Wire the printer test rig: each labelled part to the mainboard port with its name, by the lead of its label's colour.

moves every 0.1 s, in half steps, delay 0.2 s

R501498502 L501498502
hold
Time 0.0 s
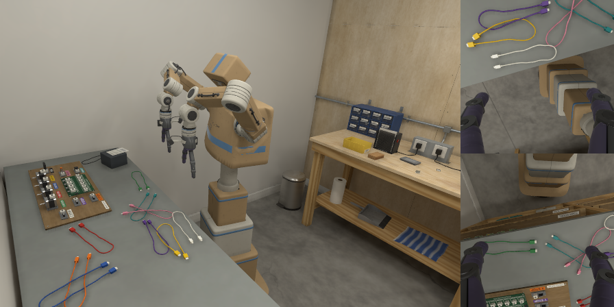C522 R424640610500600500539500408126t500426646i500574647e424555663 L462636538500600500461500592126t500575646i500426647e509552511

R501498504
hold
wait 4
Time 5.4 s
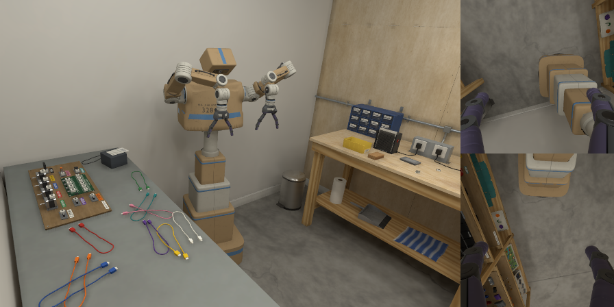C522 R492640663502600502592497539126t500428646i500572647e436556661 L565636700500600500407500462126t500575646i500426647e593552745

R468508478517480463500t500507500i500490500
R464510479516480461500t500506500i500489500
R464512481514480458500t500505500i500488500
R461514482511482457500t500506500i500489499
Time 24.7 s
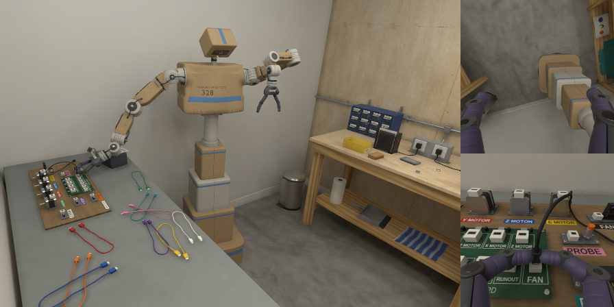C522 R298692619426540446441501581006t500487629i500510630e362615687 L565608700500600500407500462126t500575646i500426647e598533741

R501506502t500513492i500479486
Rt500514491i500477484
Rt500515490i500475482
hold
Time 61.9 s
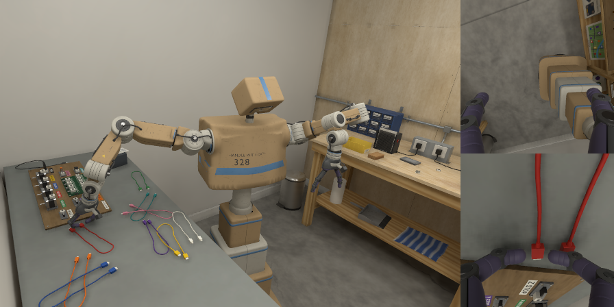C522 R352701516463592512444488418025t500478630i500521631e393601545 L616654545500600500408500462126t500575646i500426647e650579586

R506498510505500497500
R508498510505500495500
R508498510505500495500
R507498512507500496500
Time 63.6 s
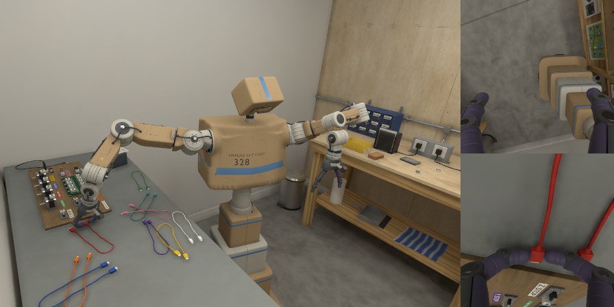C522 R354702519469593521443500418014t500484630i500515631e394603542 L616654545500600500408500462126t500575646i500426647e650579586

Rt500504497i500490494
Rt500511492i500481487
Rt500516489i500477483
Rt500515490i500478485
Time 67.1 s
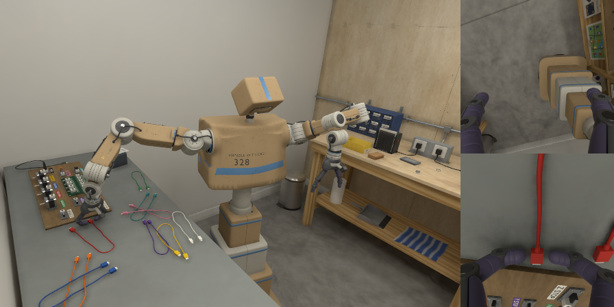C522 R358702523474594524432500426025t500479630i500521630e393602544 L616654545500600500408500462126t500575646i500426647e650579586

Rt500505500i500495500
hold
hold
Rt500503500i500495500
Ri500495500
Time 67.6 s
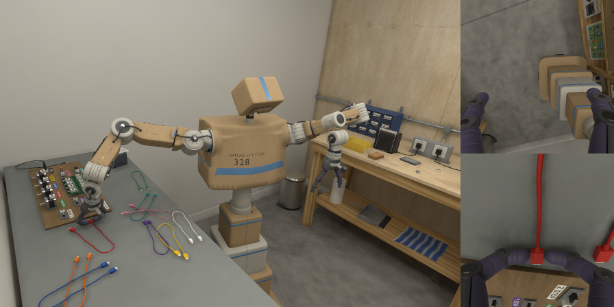C522 R358702523474594524432500426016t500484630i500517630e393602544 L616654545500600500408500462126t500575646i500426647e650579586

Rt500503500i500495500
Rt500501498i500496497
Rt500507494i500486491
Rt500513491i500478485
Rt500515491i500478485
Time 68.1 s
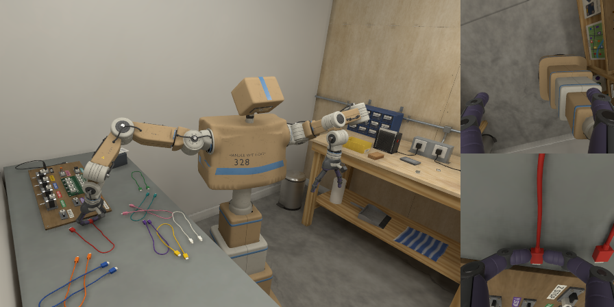C522 R358702523474594524432500426012t500485630i500514630e393602544 L616654545500600500408500462126t500575646i500426647e650579586

Rt500516491i500477485
Ri500476484
hold
hold
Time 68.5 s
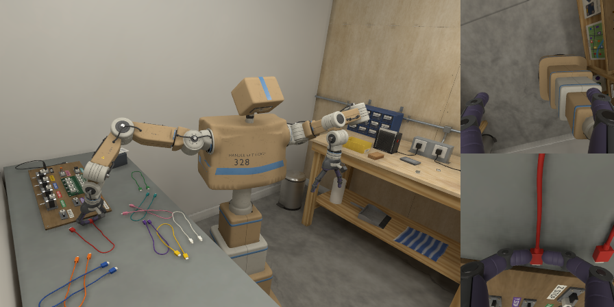C522 R358702523474594524432500426010t500486629i500513630e393602544 L616654545500600500408500462126t500575646i500426647e650579586

R501486504
R499474504498502500500
R495452505492508498500
R488434505486516497500
R477416509477528494500
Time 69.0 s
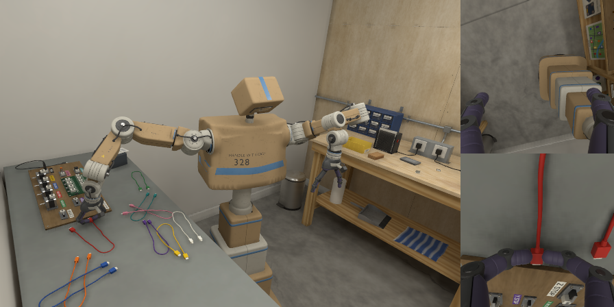C522 R358699523474594523431499427010t500486629i500513630e394599547 L616654545500600500408500462126t500575646i500426647e650579586

R468404511467538492500
R467398510464540489500
R466388506462540488500
R467384500464536489500
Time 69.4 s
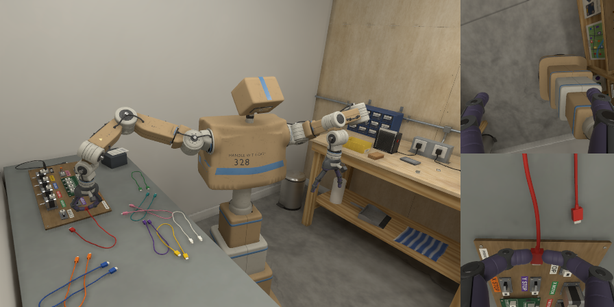C522 R353682524482598510417491444010t500486629i500513630e395590559 L616654545500600500408500462126t500575646i500426647e650579586

R468382496466530489500e519460513
R473380493467524490500e522454493
R477378492471522491500
R488380491475524492500
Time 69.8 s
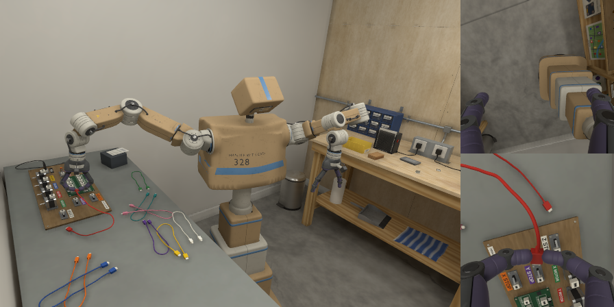C522 R346658523490599487406487469010t500486629i500513630e399582562 L616654545500600500408500462126t500575646i500426647e650579586

R497380489478526490500
R505382487480530489500
R514382487483532487500
R517386488486530488500
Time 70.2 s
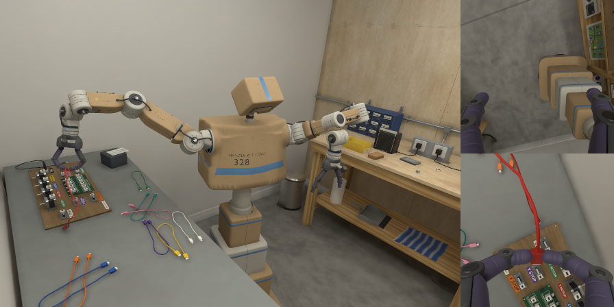C522 R344633520493596472401490489010t500486629i500513630e404574554 L616654545500600500408500462126t500575646i500426647e650579586

R521390489488528489500
R522406493490522491500
R519420497491518494500
R512444501495512495500
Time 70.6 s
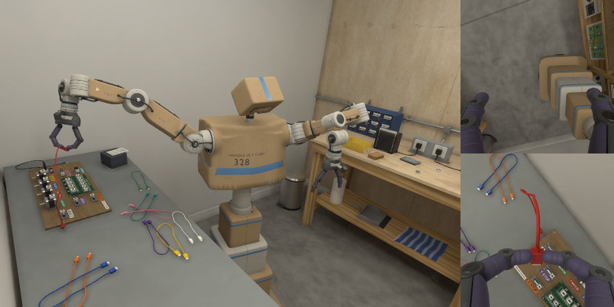C522 R347610516493593464401497510010t500486629i500513630e409569546 L617654545500600500408500462126t500575646i500426647e650579586

R508466502
R503484503
hold
hold
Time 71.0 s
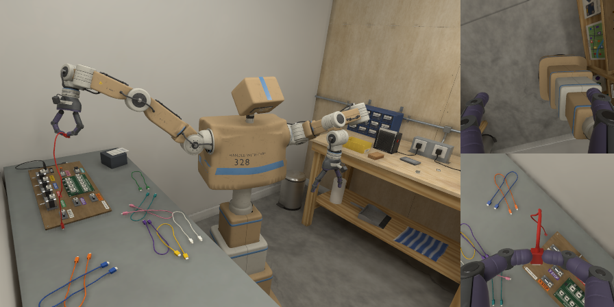C522 R350600515494592462402500517010t500486629i500513630e411568545 L616654545500600500408500462126t500575646i500426647e650579586

hold
R501494502i500475482 L501494504
R501482502e499486498 L501482502e499484498
R501466504e498468500 L501466502e499468498
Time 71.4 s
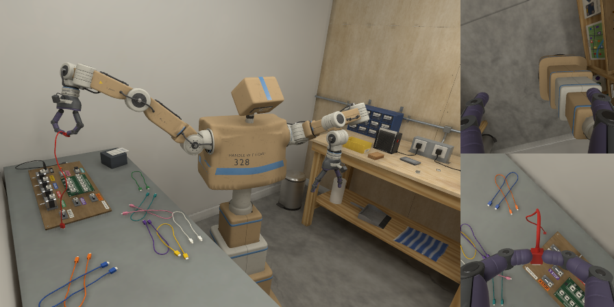C522 R350599516494592462401500517010t500486629i500513630e411568545 L616654545500600500408500462126t500575646i500426647e650579586

R501452504e500456500 L501454502e498456500
R501444504e498458500 L501446504e496452501
R501444504e499460498 L501446504e496452501
R501450504e499458498 L500452502e498456500
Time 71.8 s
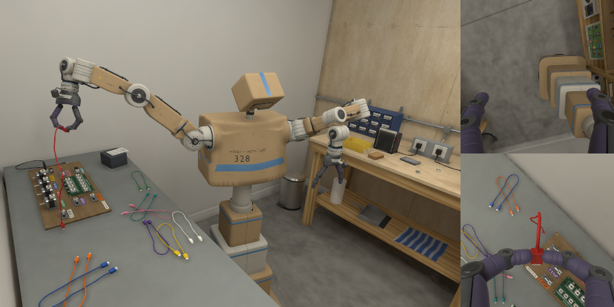C522 R350592516494592462401500517010t500486629i500513630e410560545 L617647545500600500408500462126t500575646i500426647e649571586

R501456502e500458500 L501458502e499458498
R501456502e500458500 L501458502e499458498
R501456502e500458500 L501458502e499458498
R501456504e500458498 L501456504e499458498
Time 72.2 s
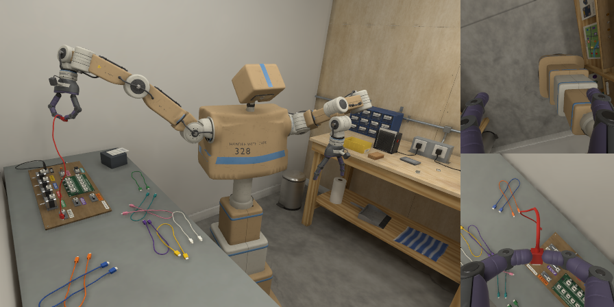C522 R350582515494592462401500517010t500486629i500513630e410551545 L616637545500600500408500462126t500575646i500426647e649562587

R501464504e500456500 L501464504e501462496
R501478504e500468500 L501478504e501474496
hold
hold
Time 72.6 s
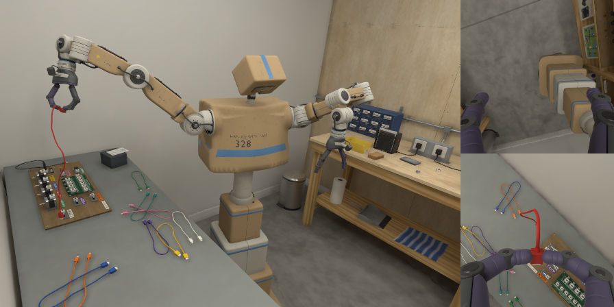C522 R349575516494592462401500517010t500486629i500513630e410543545 L616629545500600500408500462126t500575646i500426647e650554586

L501498502
hold
hold
B496501495
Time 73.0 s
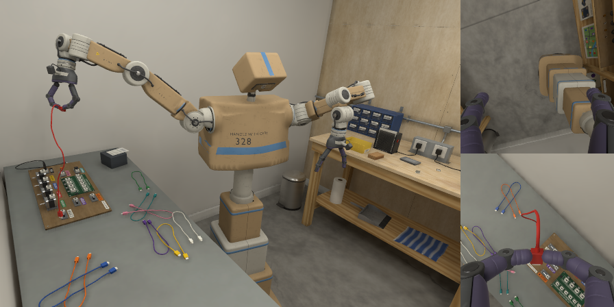C522 R349575515494592462401500517010t500486629i500513630e410543545 L616629545500600500408500462126t500575646i500426647e650554586

B485503482
B470506465
B456509451
B447511440
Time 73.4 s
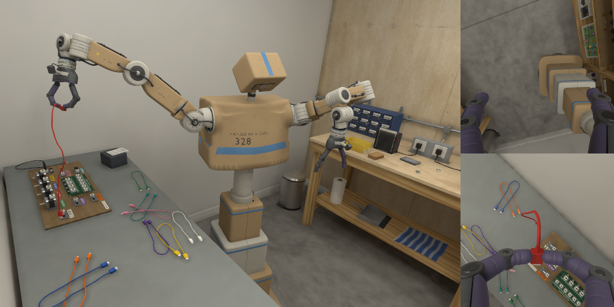C522 R347575524492592463402500521010t500486629i500513630e407543558 L614630544500600501406500465126t500575646i500426647e648554587

R502494507 B441512433
B443512434
B446512439
B456510449
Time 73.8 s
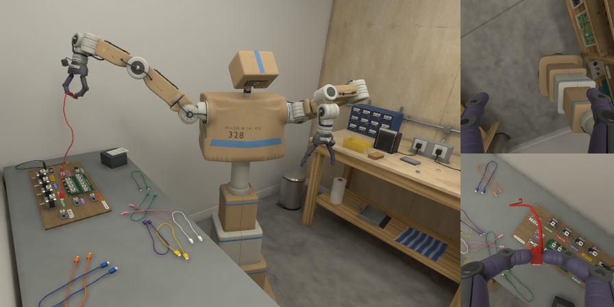C522 R333574582486592463407501537010t500486629i500513630e399543603 L601629555500600500402500482126t500575646i500426647e642554588

B468506463
B483503480
R500500492
hold
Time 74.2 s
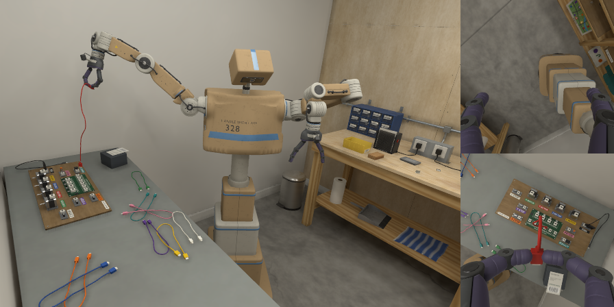C522 R332574624481592466413501549010t500486629i500513630e399543631 L593629562500600500400500495126t500575646i500426647e637554588

hold
hold
hold
hold
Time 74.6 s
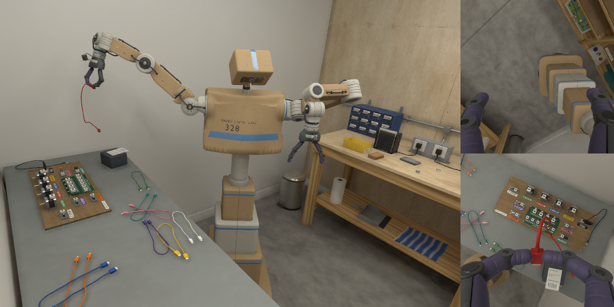C522 R331575622481592466413500549010t500486629i500513630e399543631 L592629560500600501400500495126t500575646i500426647e638554588

hold
hold
hold
hold
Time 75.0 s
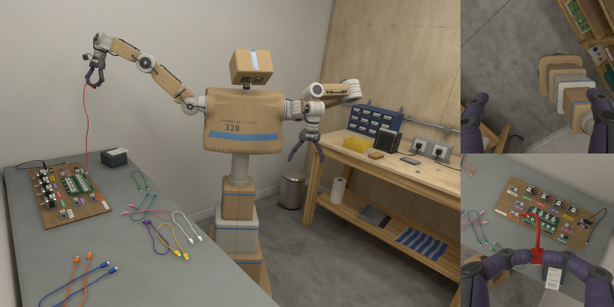C522 R331574624481592466413500549010t500486629i500513630e399543631 L592629561500600500400500495126t500575646i500426647e638554589

R503496505500498500500
R505500503500490502500
R508506500500478502500
R512512495501460504500
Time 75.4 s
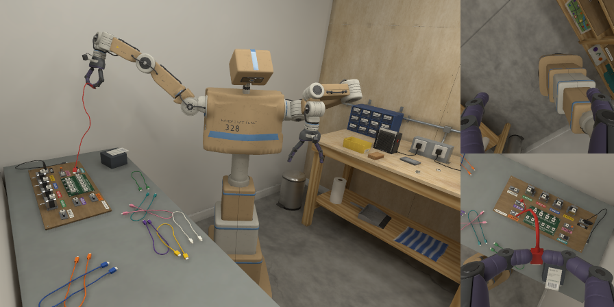C522 R331574623482592466412500548010t500486629i500513630e399543631 L593629561500600500400500495126t500575646i500426647e638554589

R516518492500444508500
R519522488500434510500
R522524487497426512500
R524524487495426511500
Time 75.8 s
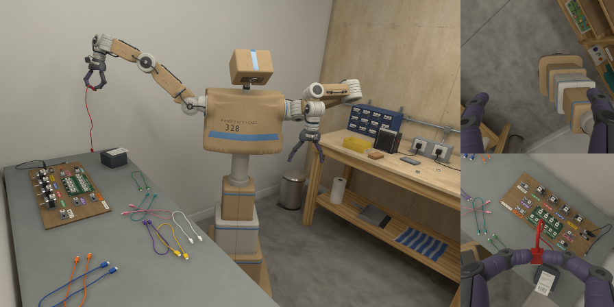C522 R334578621489592462402496518010t500486629i500513630e400542634 L592629561500600500400500495126t500575646i500426647e638554589

R526524488493426511500t500515492i500475481
R529524491493428511500
R532524494491428510500
R535524498489428510500
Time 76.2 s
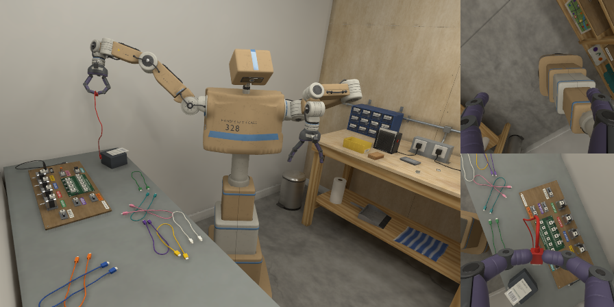C522 R339584618504590457407488466010t500486630i500513630e400542638 L592629561500600500400500495126t500575646i500426647e638554589

R537524501488430507500
R541526502486428507500
R544526505484428508500
R547524510482432508500
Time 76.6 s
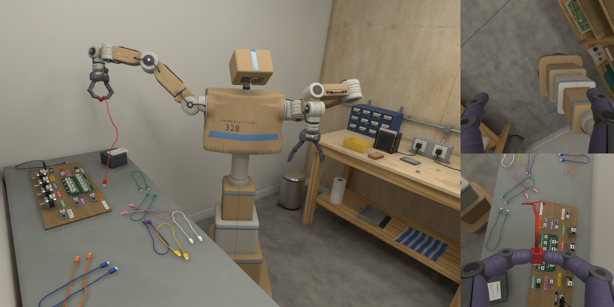C522 R346590617521588457437479426010t500486630i500513630e400543641 L593629561500600500400500495126t500575646i500426647e638554589

R550524513480432505500
R554526513476430504500
R550526513476432506500
R539524508474434512500
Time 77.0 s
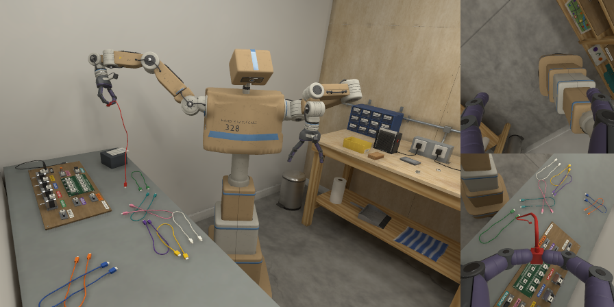C522 R356596619538583460482465408010t500486630i500513630e401543646 L593629561500600500400500495126t500575646i500426647e638554589

R528526503471432516500
R512526495468432521500
R500528490467434527500e484520506
R493528486466436529500
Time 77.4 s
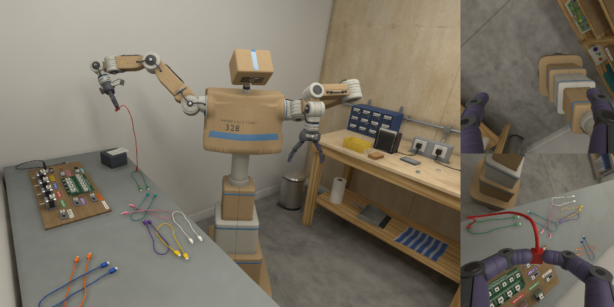C522 R364602619549580466529448420010t500486630i500513630e401545648 L593629561500600500400500495126t500575646i500426647e638554588

R493532486466438531500
R491542487467442535500
R488552491470446540500
R484564496471448542500
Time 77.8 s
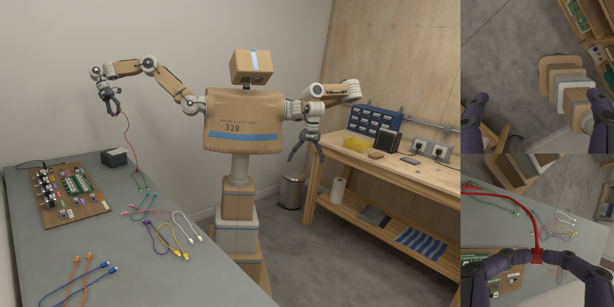C522 R362609616547582469571443457010t500486630i500513630e398548648 L592629561500600500400500495126t500575646i500426647e638554589

R482568498472450545500
R475564492474454547500
R465554485477458550500
R451546473481462551500
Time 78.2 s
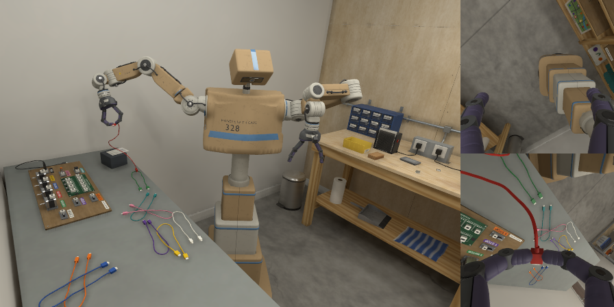C522 R357623614533588466593464499010t500486630i500513630e397547642 L593629561500600500400500495126t500575646i500426647e638554589

R442540467485464552500
R438540466487464552500
R438540466488464555500
R440540469490464555500
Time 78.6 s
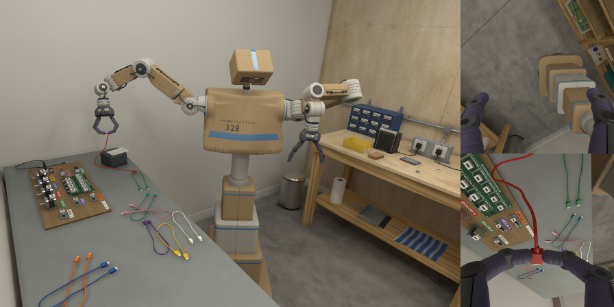C522 R346633608511591461596500529010t500486630i500513630e394549632 L592629561500600500400500495126t500575646i500426647e638554589

R443540471495466554500
R445538474497466555500
R447538474498466557500
R449538475500468558500
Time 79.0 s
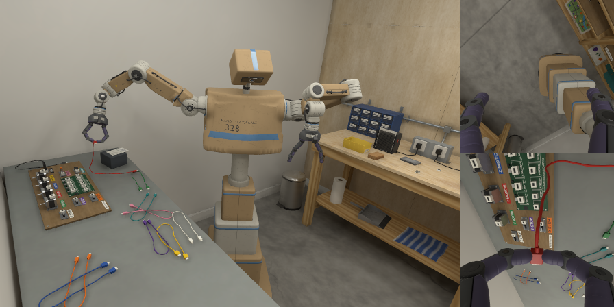C522 R333643601488589456578536551010t500486630i500513630e391554624 L592629561500600500400500495126t500575646i500426647e638554589

R452538478503470556500
R454536478504472557500
R458532477504476557500
R462530478508476558500
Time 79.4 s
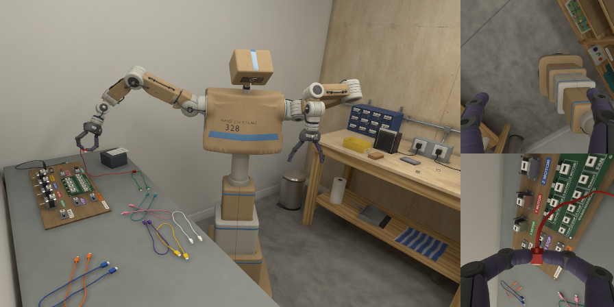C522 R322651595465580450544560567010t500486630i500513630e387562620 L592629561500600500400500495126t500575646i500426647e638554589

R468530480512474559500
R475528477516472560500
R479526476520470559500
R485526476525470558500
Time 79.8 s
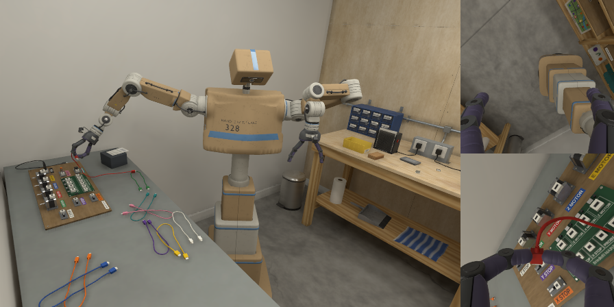C522 R313658590445565447503565576010t500486630i500513630e384570618 L593629561500600500400500495126t500575646i500426647e638554589

R489530477528472561500
R498538477530474561500
R504544476533474558500
R509556480534478554500
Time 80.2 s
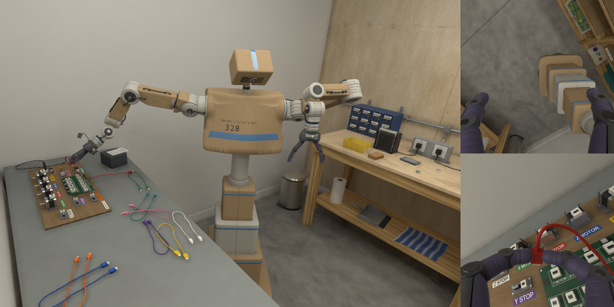C522 R309664585433549444463543582010t500486630i500513630e382582620 L592629561500600500400500495126t500575646i500426647e638554589

R511560482531482549500
R509560490522490534500
R507558496514494520500
R506548500508496510500
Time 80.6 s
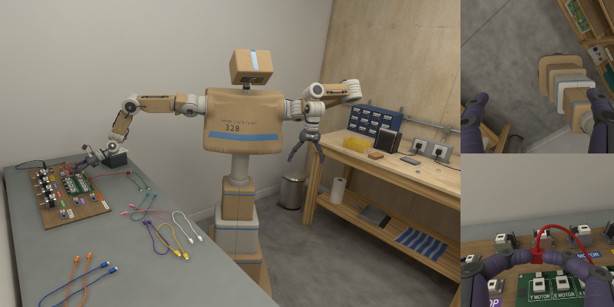C522 R311676580425536444442507581010t500486630i500513630e381599625 L592629561500600500400500495126t500575646i500426647e638554589

R506530501
R503514503500500500500
hold
hold
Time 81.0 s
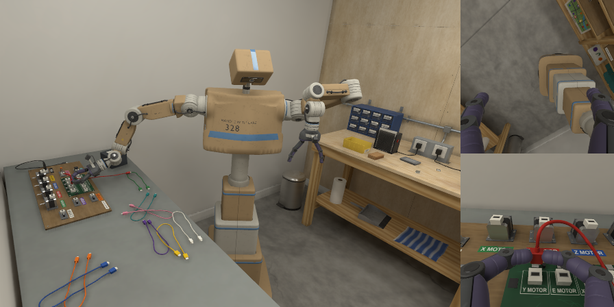C522 R311685580424533444440499580010t500486630i500513630e383609628 L592629561500600500400500495126t500575646i500426647e638554589

hold
hold
hold
R501494502
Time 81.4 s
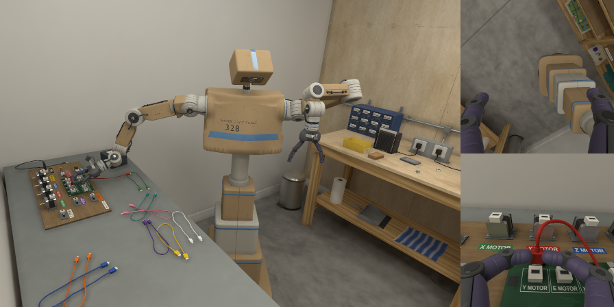C522 R311685580424534444441499580010t500486630i500513630e383609628 L593629561500600500400500495126t500575646i500426647e638554589

hold
hold
hold
hold
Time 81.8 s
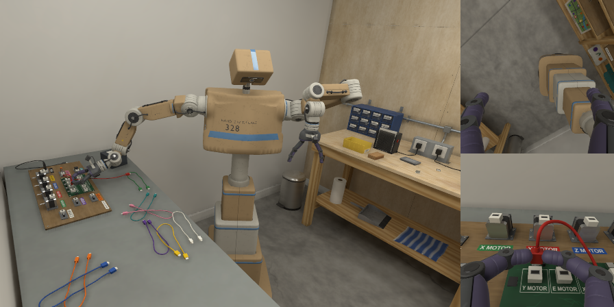C522 R311685580424534444441500580010t500486630i500513630e383609628 L592629561500600500400500495126t500575646i500426647e638554589

hold
R502510500498498501500
R502522500498496501500
R502520500498496501500
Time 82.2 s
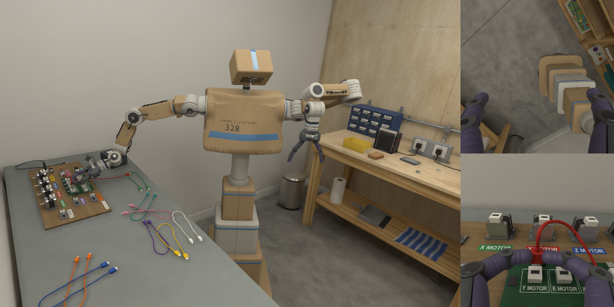C522 R311685580424533444440500580010t500486630i500513630e383611628 L593629561500600500400500495126t500575646i500426647e638554589

R502510500
R503504503
R503502503
R501500502
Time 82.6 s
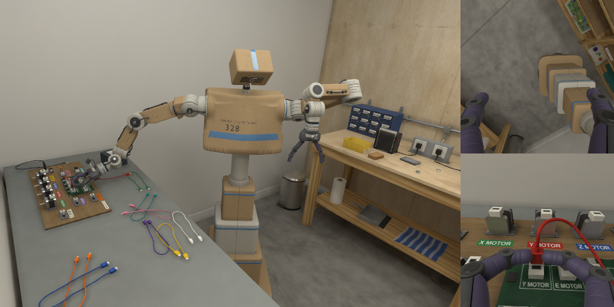C522 R311690579425532442439500579010t500486630i500513630e385616629 L592629561500600500400500495126t500575646i500426647e638554589

R501500502
R501502502
R501502502
R501504502
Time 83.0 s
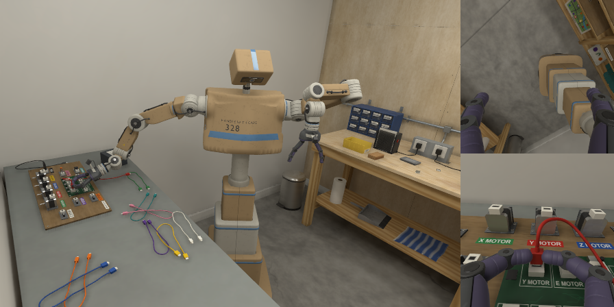C522 R311690579425532442439500579010t500486630i500513630e386617629 L593629561500600500400500495126t500575646i500426647e638554589

R501506502502500499500
R501506502503500497500
R501508502503500497500
R501510502503500497500
